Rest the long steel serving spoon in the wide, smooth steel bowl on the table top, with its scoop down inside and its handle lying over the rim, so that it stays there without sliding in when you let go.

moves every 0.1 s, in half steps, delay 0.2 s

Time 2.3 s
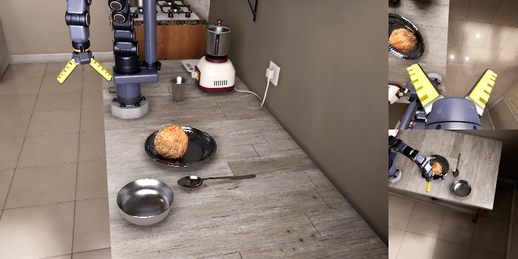C531 R429604474500600500403500476088e432537519

hold
R511504499500498500500
R530508497500492500500
R556514497502482501500
R578522493502474501493
R595530493502464501500
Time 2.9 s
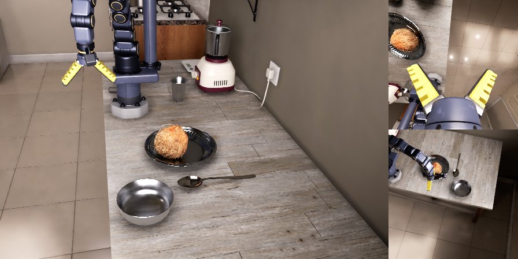C531 R436606474500600500405500469088e436538518

R604534491502456501487
R608538491504448501500
R607542492504444501484
R605544494501442503500
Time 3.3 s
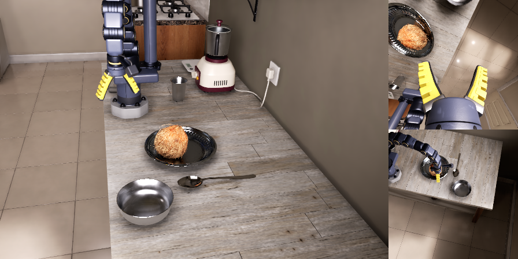C531 R461615471498600503423500436066e452543513

R604544491501438503486
R604548491501438503500
R601552493501438503493
R597558491501440503500
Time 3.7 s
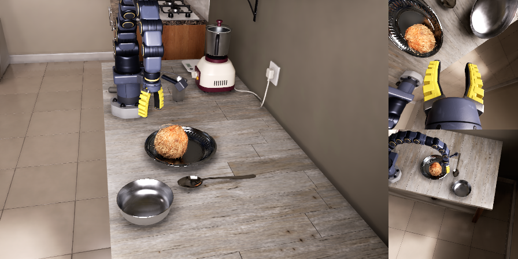C531 R481623470495600502455500411046e469553509

R595562493501442503500
R592570494501444504500
R586576494499448504500
R578580493497454501500
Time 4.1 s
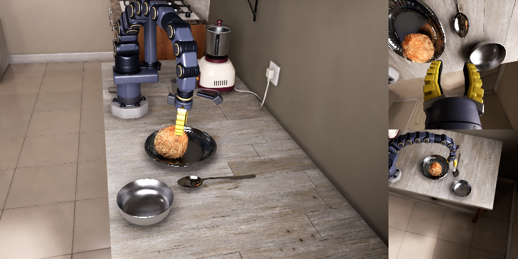C531 R502637468491600501498501400042e485568505

R569588495499462502500
R554594494500474500500
R539596496498488499500
R521582498498496499500
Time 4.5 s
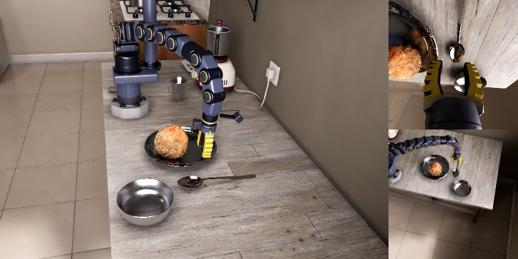C531 R519659466490599498528501404042e495589502

R509562499
R501534496
R498514499
R498502499
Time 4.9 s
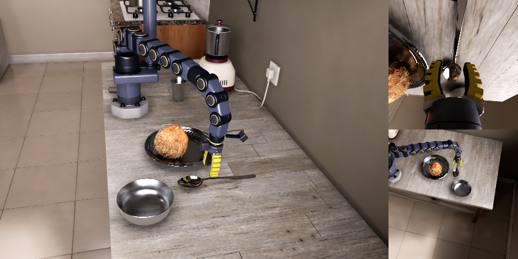C531 R521670466490599497529500404042e497603501

hold
R500500500500502500488
R501508498
R501524498
